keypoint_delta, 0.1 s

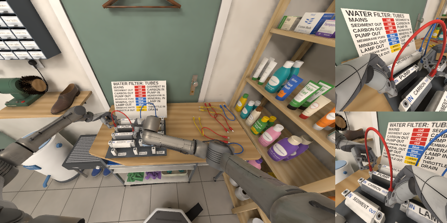R -224 604 446, -52 84 -14, -23 3 97, 0, tips 18 41 122, 19 65 123, 7 48 68, -11 46 60. L -367 602 504, 55 82 -18, -30 -1 -95, 1, tips 18 -38 121, 20 -62 123, 7 -49 68, -11 -46 60. Base. Head 3 43. Camera 1535, 0 69 73, 100 0 0

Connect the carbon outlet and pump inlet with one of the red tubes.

R500511501501500497501500497t501526487i505474484m500500500r500500500 L500511500502500503499500495t502474487i504524486m500500500r500500500 B500500500
